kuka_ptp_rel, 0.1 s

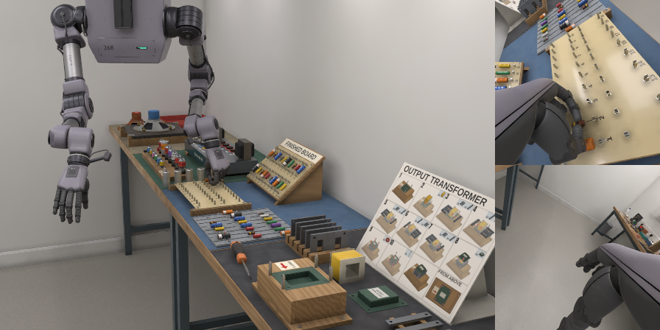R joints 26 -12 61 164 51 -172, 621 -38 901, 0 -1 -100, 100 0 0, 96, tips 15 -12 123, 26 105 124, 5 106 125, -16 106 122, -40 102 103. L joints -56 2 115 -17 -45 50, 82 307 829, -22 -17 -96, -76 -58 28, 0, tips 15 -36 108, 22 -55 109, 5 -45 63, -12 -42 56, -27 -39 51. Torso joints 606. Base. Camera 2290 503 1516, -96 -3 -27, -3 100 1

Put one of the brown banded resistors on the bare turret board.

L: SET_thumb({thumb_x 0.2, thumb_y 1.4, thumb_z 0.1})
